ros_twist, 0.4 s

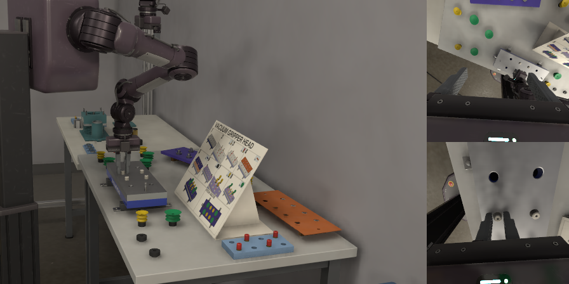R 304 47 84, 0 -1 -100, 94 -33 0, 20. L 487 184 494, 0 0 -100, 0 -100 0, 110. Base. Camera -649 -1555 640, 63 74 -23, 77 -64 4

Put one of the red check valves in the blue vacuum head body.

right_twist: {linear: {x: 0.001, y: 0.000, z: 0.018}, angular: {x: 0.00, y: 0.00, z: 0.00}}
right_gripper: {position: 0.024}
left_twist: {linear: {x: 0.000, y: 0.000, z: 0.000}, angular: {x: 0.00, y: 0.00, z: 0.00}}
left_gripper: {position: 0.110}
cmd_vel: {linear: {x: 0.000, y: 0.000}, angular: {z: 0.000}}
